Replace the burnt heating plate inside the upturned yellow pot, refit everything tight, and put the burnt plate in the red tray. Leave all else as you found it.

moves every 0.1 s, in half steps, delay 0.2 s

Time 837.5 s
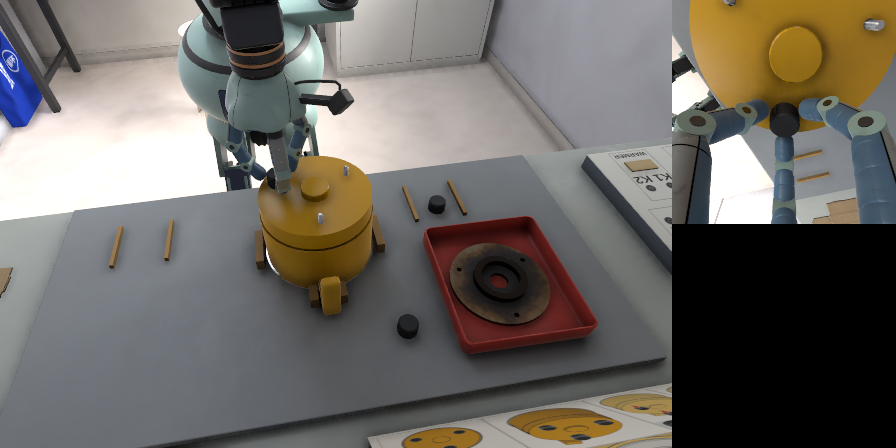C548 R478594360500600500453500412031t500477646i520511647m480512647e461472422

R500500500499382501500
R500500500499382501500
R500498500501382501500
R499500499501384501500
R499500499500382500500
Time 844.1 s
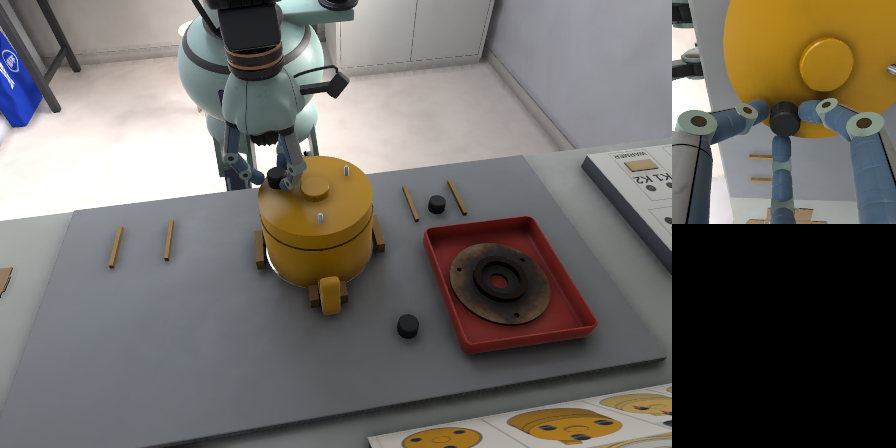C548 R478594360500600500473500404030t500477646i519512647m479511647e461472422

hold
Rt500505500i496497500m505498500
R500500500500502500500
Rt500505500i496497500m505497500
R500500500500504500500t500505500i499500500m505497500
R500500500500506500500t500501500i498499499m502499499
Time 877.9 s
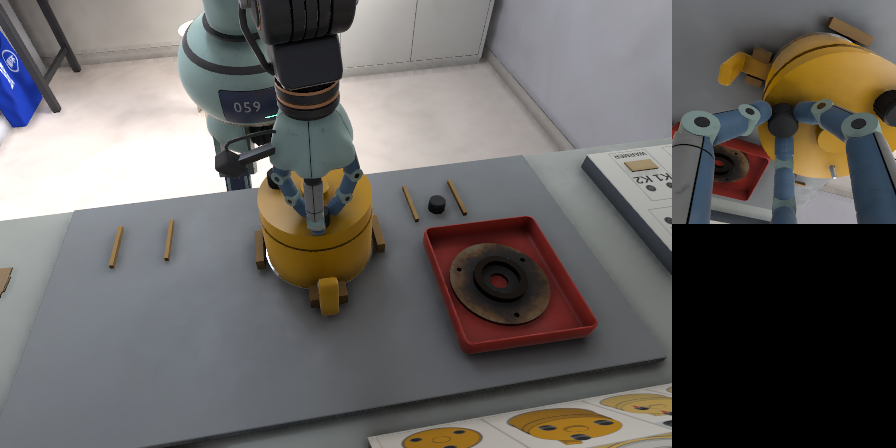C548 R492594342500600500501500600024t500479646i515509647m482511646e468483410

R501500499500604500500t500507497i492496495m509494496
R501500499501614499500t500507497i490496495m509493495
R500498500500616497500t500507497i489496494m510492494
R500498500500616500500t500508497i487496494m511491494
R499498499500616500500m512491494
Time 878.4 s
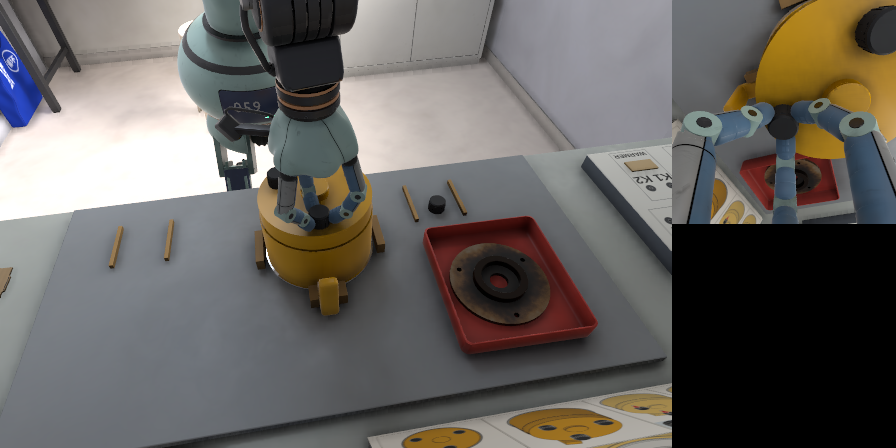C548 R492595342500600500585500553020t500482645i515507646m484511646e468483410

R500498497500618500500
R499498499500618497500i487495493
R499498499500618497500i486496493
R499500499500618500500
R499498499500618500500
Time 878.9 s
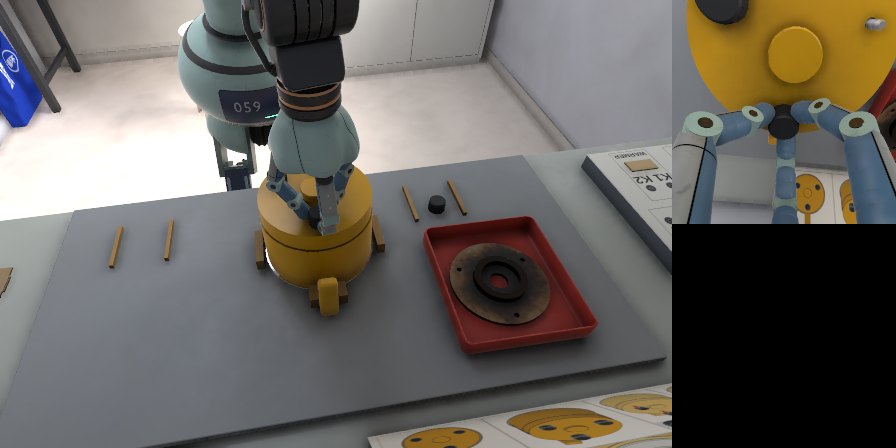C548 R493595342500600500585500447019t500483646i515507646m485511646e468483410

R497498500501616499500
R497500500501618499500
R497500500500618500500
R497498500500616500500i485497493m511490493
R496498501499616499500
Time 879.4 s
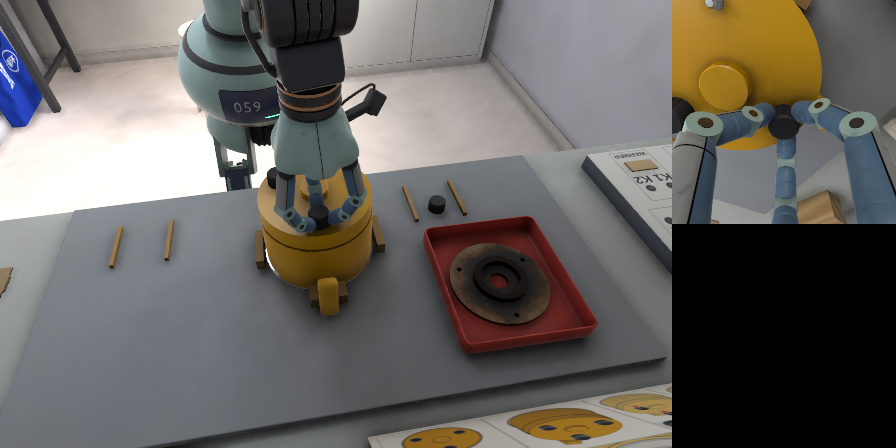C548 R493595342500600500489500401019t500483646i515507646m485511646e469483410

R496500501499618499500
R497500503501618499500
R497498503501616499500
R497498503500616500500
R497500503500618500500
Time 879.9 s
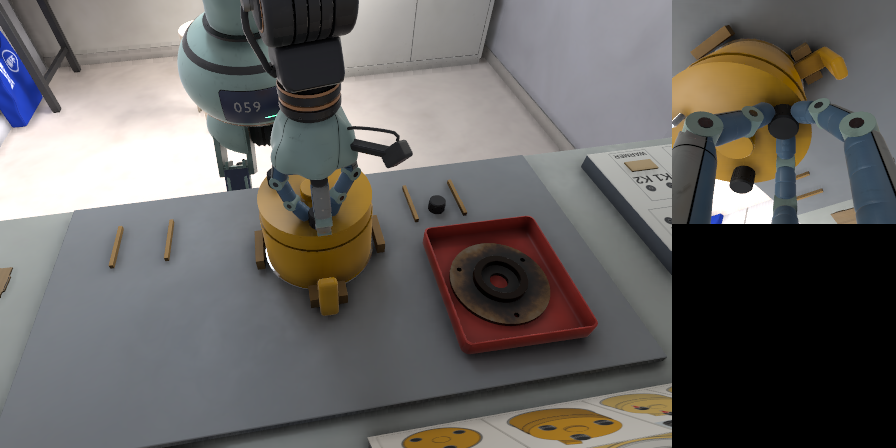C548 R493595341500600500411500455019t500482646i515507646m485511646e468483410

R498500504501616499500
R498498504501616499500
R500498503500610500500
R500500503500596500500
R500498503500558500500i485498494
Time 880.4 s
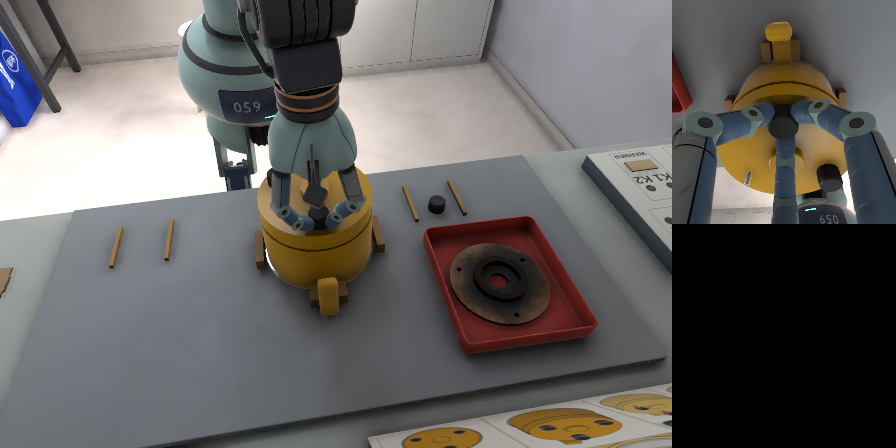C548 R492595341500600500426500568019t500482646i515507646m485510646e468483410

R500498503500520500500
hold
hold
Rt500504498i493499497m506495497
R501500501500496500500t500501500i500500499m501500500
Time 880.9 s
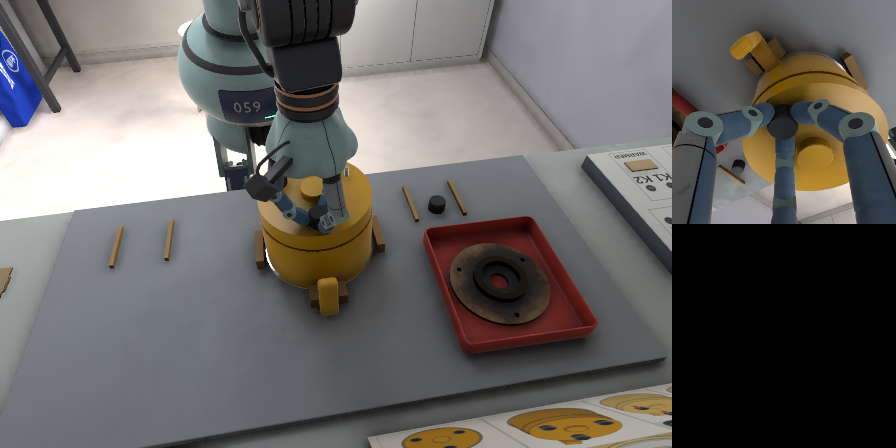C548 R492595342500600499447500584019t500482646i515507646m484510646e468483410

R501500501500492500500t500498500i502501500m498501500
R501498501500484500500t500496500i503502500m497502500
R501500501501454501500
R500500500501422501500m499501500
R500500500500404500500i502502500
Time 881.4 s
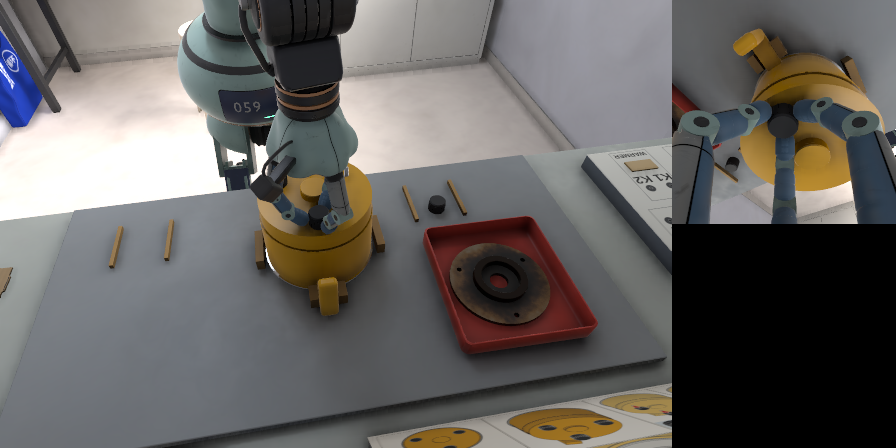C548 R492595342500600500426500567027t500478646i518509646m481512646e469483410

R499500501500394500500m499500500
R500500500500390500500i502502500
R500500500500392500500t500499500
R500500500500392500500
R499498499499390501500m499500500
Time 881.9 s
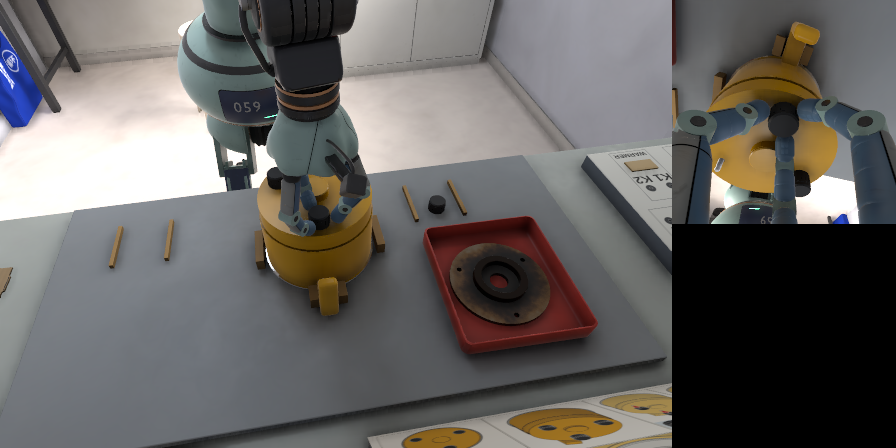C548 R492595342500600500401500484030t500477646i520511646m481512646e468483410

R499498499499390501500i500501500
R500500500500390500500
R500500500501392501500
R500500500500394503500
R500500500500392500500
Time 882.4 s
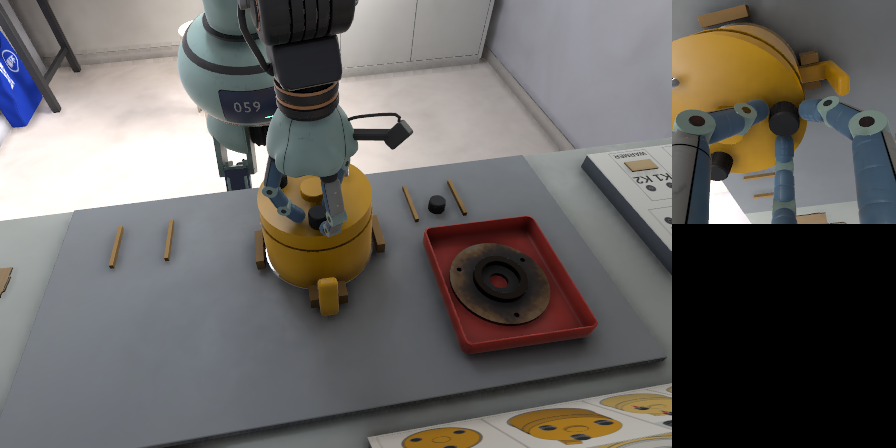C548 R492594342500600500475500403031t500477646i520512646m480512646e468483410

R500500500500392500500
R500500500500392500500
R500500500500390500500
R500500500499390501500
R500500500499392501500
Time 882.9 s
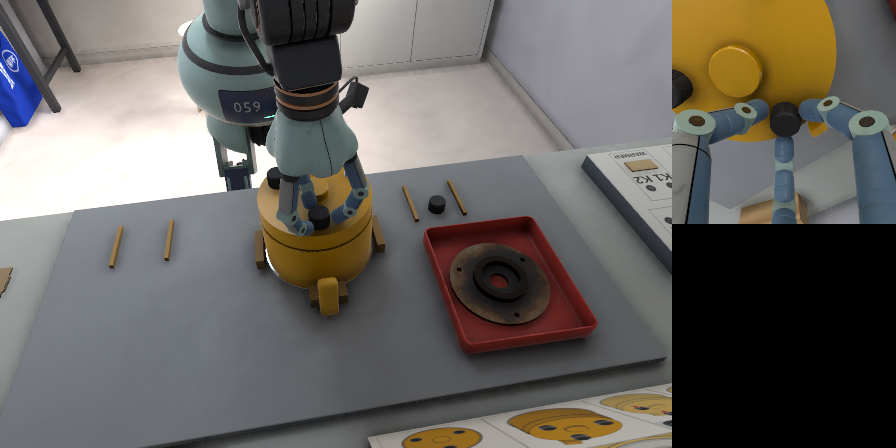C548 R492594342501600500564500423031t500477646i520512646m480512646e468483410

R500500500500390503500
R500500500500390503500
R500500500500390500500
R500500500500392500500
R500500500499392501500
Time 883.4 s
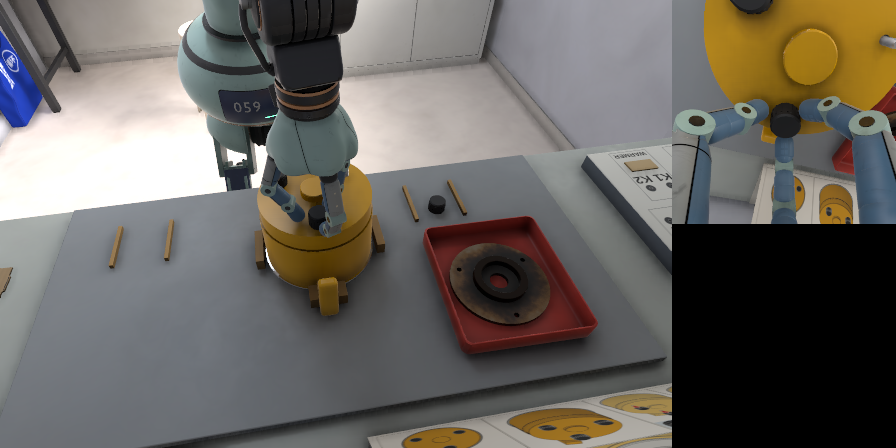C548 R492595342500600500599500516031t500477646i520512646m480512646e468483410

R500500500499390501500
R500500500501392501500
R500500500501392501500
R500500500500396500500
R500500500500412500500
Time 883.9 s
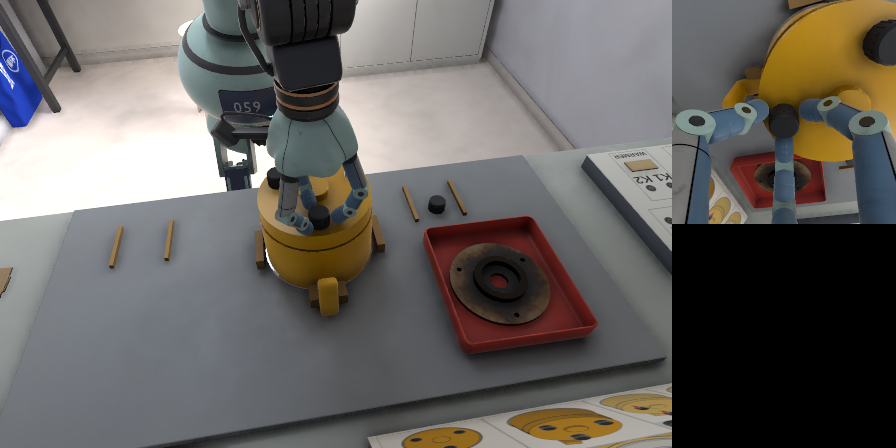C548 R492595342500600500536500593031t500477646i520512646m480512646e468483410

R500500500499446501500
hold
hold
hold
Rt500504500i497498500m503498500
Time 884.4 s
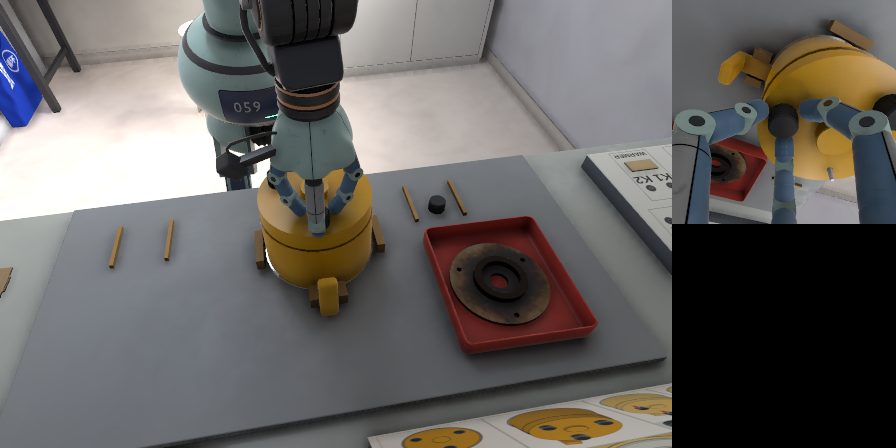C548 R492595342500600500494500600031t500477646i520512646m480512646e468483410

R500500500500502500500
Rt500504500i497498500m503498500
R500500500500504500500t500504500i496498500m504498500
R500502500500512500500t500499500m499500500
R500502500501524499500i496498500m499500500
R500502500501554499500t500503499i498499499m504497498
